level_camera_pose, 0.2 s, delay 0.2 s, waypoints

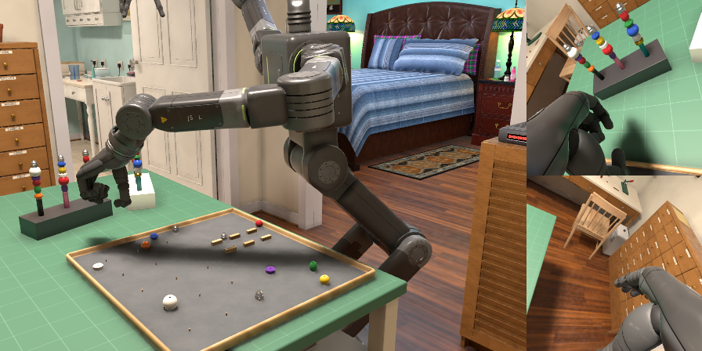R -381 -56 1678, 0 100 0, -97 0 -26, 96, tips 15 -12 123, 21 106 124, 4 106 125, -13 107 122, -28 104 102. L -318 343 962, 0 100 0, 93 0 -37, 16, tips 17 -25 107, 17 -69 108, 7 -43 74, -10 -40 66, -21 -39 60. Base. Camera 423, 0 28 96, 100 1 0
R405486670500600500403500474096t500500500i500500500m500500500r500500500l500500500 L420586490500600500593500463016t500500500i500500500m500500500r500500500l500500500 B500500500

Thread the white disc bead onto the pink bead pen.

L423596468500600500593500463016m499500500r500500499l499499499
